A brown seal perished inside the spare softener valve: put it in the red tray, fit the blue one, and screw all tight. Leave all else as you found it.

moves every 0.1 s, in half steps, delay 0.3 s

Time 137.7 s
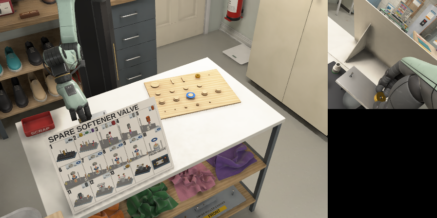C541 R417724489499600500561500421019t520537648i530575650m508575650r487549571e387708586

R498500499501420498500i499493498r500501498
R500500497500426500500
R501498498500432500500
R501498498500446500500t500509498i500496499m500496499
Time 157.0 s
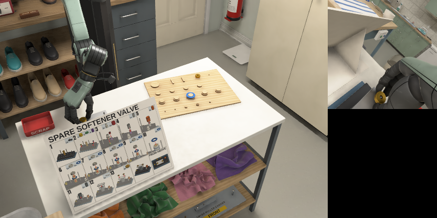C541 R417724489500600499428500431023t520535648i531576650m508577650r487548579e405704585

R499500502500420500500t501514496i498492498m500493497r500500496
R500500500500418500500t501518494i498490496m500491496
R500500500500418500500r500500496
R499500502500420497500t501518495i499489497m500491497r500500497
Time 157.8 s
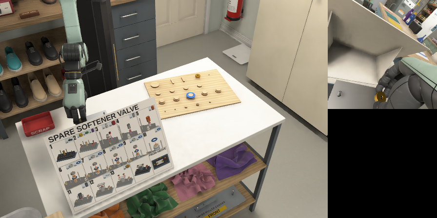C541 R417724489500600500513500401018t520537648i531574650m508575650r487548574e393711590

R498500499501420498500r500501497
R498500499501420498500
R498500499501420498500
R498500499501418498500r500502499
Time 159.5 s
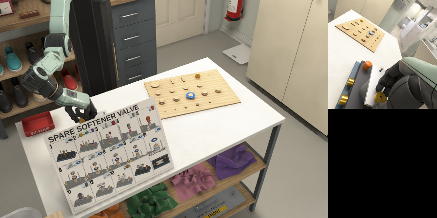C541 R417724488500600500598500520024t520534649i531577650m508577650r487551568e383684561

R499500502500564500500t500501500r500499506
R499500502500574500500
R502500501500580500500
R502502501500582500500
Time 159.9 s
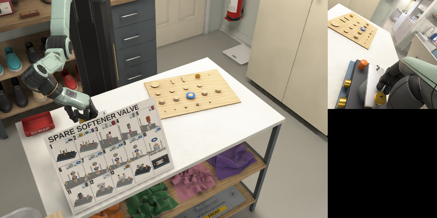C541 R417724488500600500600500501035t519529649i531583650m508583650r487549575e382689566

R502502501499582502500
R502500501499580502500
R502500501499578502500
R500500500499578502500
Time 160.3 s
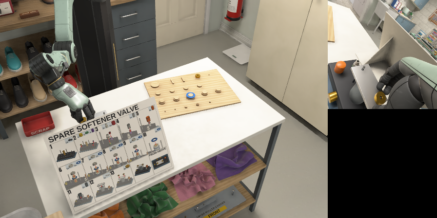C541 R417724489500600501583500444034t519529649i531583650m508583650r487549579e383703579

R500500500499578502500
R503500500499576502500
R503502500500576503500
R500502500500578503500
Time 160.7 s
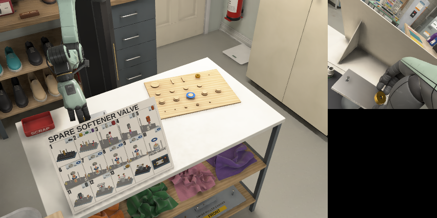C541 R417724489501600500535500406034t519529649i531583650m508583650r487549579e389710588

R501500498500580503500
R503500500502578501500t500502500i500498500m500497500
R503500500502572501500t500505500i500494500m500494500
R503500500500558503500t500509500i500491500m500491500
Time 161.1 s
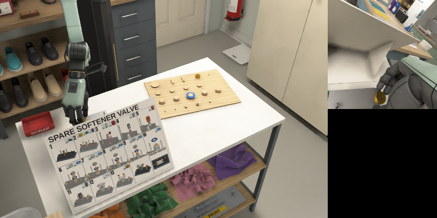C541 R417724489501600500476500403034t519529649i531583650m508583650r487549579e396710590

R500500500502536504500t500509500i500495500m500495500
R500500500503504502500t500504500i500495500m500494500
R500500500502462501500t500502499i499498499m500497498
R499500502500430500500t501507497i499495498m500495497r500500497
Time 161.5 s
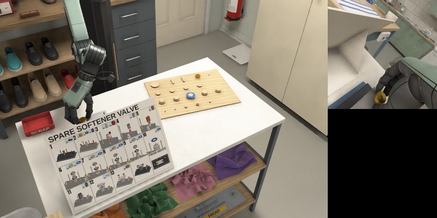C541 R417724489501600499430500429025t520534649i531578650m508578650r487549579e405704585

R499500502500418500500t501513496i498493498m500493497
R499500502500418500500t501515496i499492498m500492497r500500496
R499500502498420499500t500516495i498491498r500500497
R499500502500420497500t500517495m500492496r500500497
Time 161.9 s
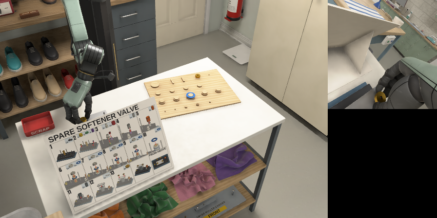C541 R417724489500600500447500415021t520536648i531576650m508576650r487549579e402707587

R500500500501420498500r500500497
R498500499501420498500i499491497r500501497
R498500499501420498500
R498500499501420498500r500501497
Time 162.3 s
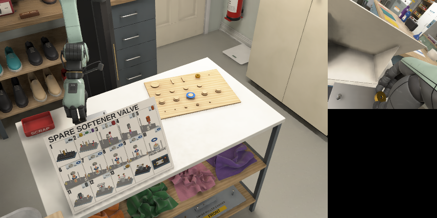C541 R417724489500600500507500400019t520537648i531575650m508575650r487549574e393711590

R498500499500420497500
R498498499500418497500r500501497
R498498499501418498500
R500500500501418498500
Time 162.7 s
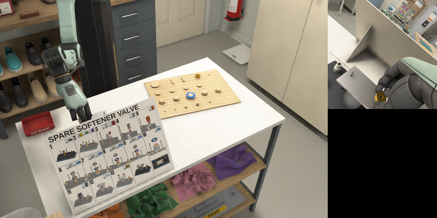C541 R417724489499600500563501423018t520537648i531574650m508575649r487550571e386707584

R501498498501422498500m499492497r500501499
R501498498500428500500
R501498498500440500500t500511497i499495498m500495498
R501498498502462501500t500503500i500499500m501499500r500499500
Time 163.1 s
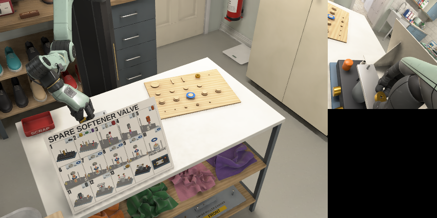C541 R417724489500600499597500475018t520537648i531574650m508575649r487551568e382697572

R501498498502492501500t500499500i500501500m501501500
R500498500500530500500
R499500502500558500500t499500500i500501500m500501500
R500502503500570500500t500500499m500501500
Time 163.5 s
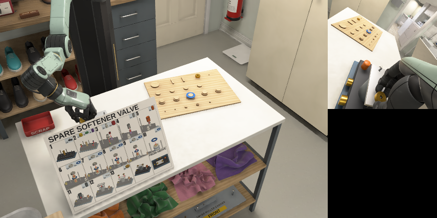C541 R417724488500600500598500518019t520536648i532575650m508575649r487551568e383684562

R502500501500576500500t500497500i500504500m500504500
R502502501500580500500t500494500i499507500m500506500r500499505
R502502501498582499500t500494500i499506500r500499506
R500500503498582499500t500497500r500499506
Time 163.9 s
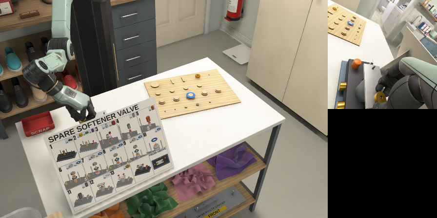C541 R417724488500600500598500482023t519535649i532576650m508577650r487551568e382695570

R499500502500582500500r500499507
R500500500499580502500r500499506
R503500500500578503500
R503502500500578503500r500500502
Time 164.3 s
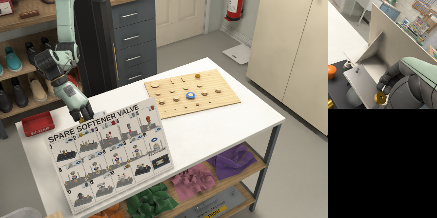C541 R417724489501600500569500427035t519529648i531583650m508583650r487549573e385707583

R503502500500578503500
R502502501500580503500
R500500500500580503500
R503500500500578503500t500501500i500498500m500498500
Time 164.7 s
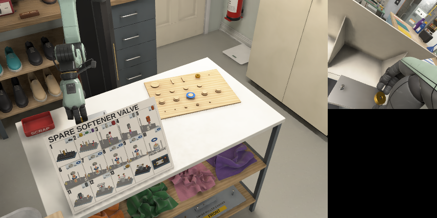C541 R417723489501600500514500401035t519529648i531583650m508583650r487548579e391711590

R503500500500574503500t500505500i500495500m500495500
R500500500500562503500t500508500i500491500m500491500
R500500500502538501500t500510500i500495500m500495500
R500500500502508501500t500503500i500495500m500495500
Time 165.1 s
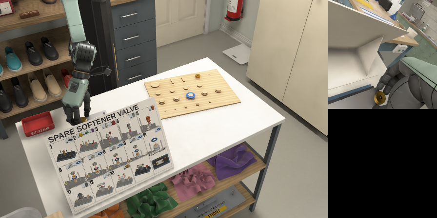C541 R417723489501600499454500411034t519529648i531582650m508583650r487548579e400708588

R500500500502464501500i499498499m500498499
R500502500502430501500t501508497i499495498m499494497r500500497
R499502502500418500500t502516495i499492497m499492496r500500496
R499500502500418500500t501517495
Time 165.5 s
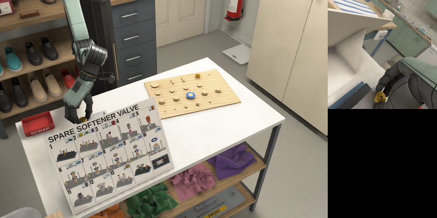C541 R417724489501600499430500428022t519535649i531576650m508577650r487548579e405704585

R499498502500418500500i499491498m500492497r500500497
R500498500500420497500r500500497
R500500500500422497500r500500497
R500500500500422497500r500500497
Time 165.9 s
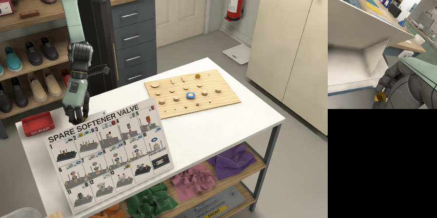C541 R417724489499600500481500402019t521537648i531575649m508575649r487549576e396710590

R500500500501422498500r500501497
R500498500500420500500
R500500500500418500500r500501497
R498500499501420498500
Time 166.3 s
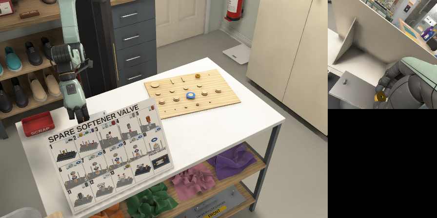C541 R417724489500600500541500409018t520537648i531574650m508575649r487549572e388710588

R498498499501420498500
R500500500501420498500t500517495m500493498r500502499
R500500500501426498500
R500498500500430500500
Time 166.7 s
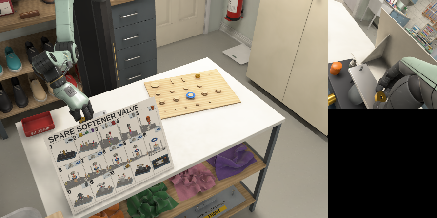C541 R417724489499600500587500450018t520537648i531574650m508574649r487550569e383702577

R501498498500444500500t500508498i499496499m500496499
R501500498500470500500t501500500i500499500m500500499r500499500
R500500500500490500500t500499500i500501500
Rm500501500
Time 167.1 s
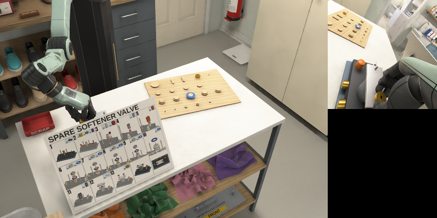C541 R417724489500600500600500506018t519537648i531574650m508575649r487552568e383688565

R500500500t499500500i500501500m500501500
Rt500499500i500501500m500502500
Rt500495500i500506500m500505500r500499501
Rt500494500i500507500m500506500r500498506
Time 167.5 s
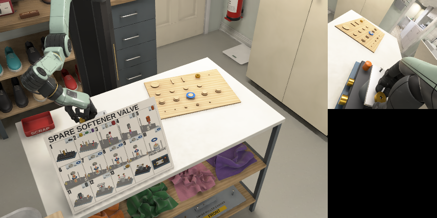C541 R417724488500600500598500520022t520535648i531576650m508576649r487551568e383684561

R500500500500510500500
R500500500500536500500t500499500r500499507
R499500502500558500500m500501501r500500506
R499500502500570500500r500500505
R499500502500578500500
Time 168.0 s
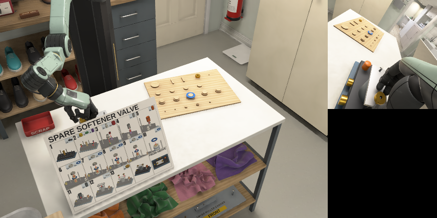C541 R417724488500600500599500517034t520529648i531582650m508582649r487549573e383685562

R502500501500580500500
R502500501500580500500r500500501
R502500501499582502500
R502502501499582502500
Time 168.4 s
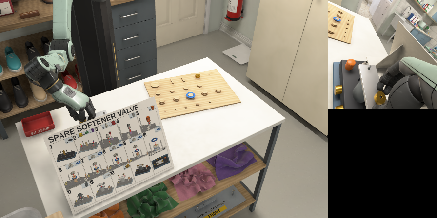C541 R417723489500600500594500466034t520530648i531583650m508583650r487549579e382698573

R502500501499580502500
R502500501499578502500
R503502500499580502500
R501502498500580503500
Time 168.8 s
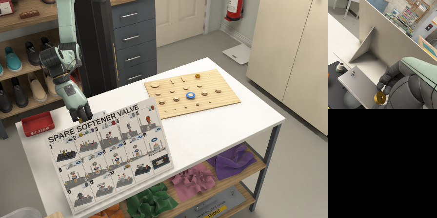C541 R417723489501600500555500417034t520530648i531583650m508583650r487549580e386708585

R501500498500580503500
R503500500500580503500
R502500501502580501500
R501500498502582501500
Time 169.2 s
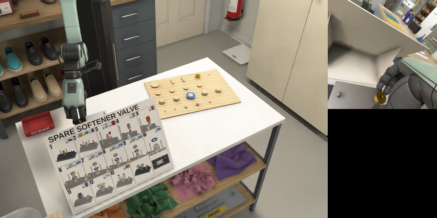C541 R417724489501600500497500400034t520530648i531583650m508583650r487549580e394711590

R501500498502580504500t500502500i499497500m500497500
R503500500502574504500t499505500i499494500m500493500
R503500500502560501500t499508500i500490500
R500498500502534501500t500509500i500494500m500494500
